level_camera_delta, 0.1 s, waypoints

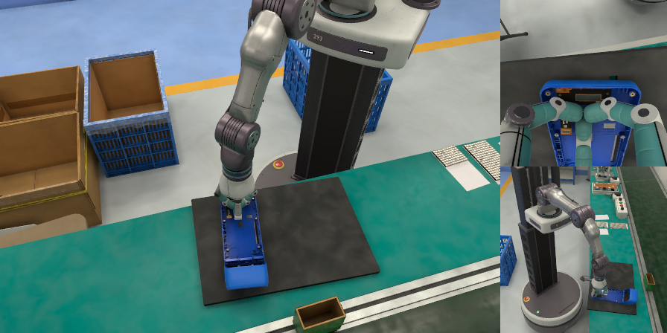R -28 724 498, -3 100 -5, 91 1 -42, 3, tips 0 -9 110, 7 4 109, -7 4 110. Camera 1486, 0 76 65, 100 0 0

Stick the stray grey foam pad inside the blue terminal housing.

R500501500500501500497t500504498i496495497m505496497
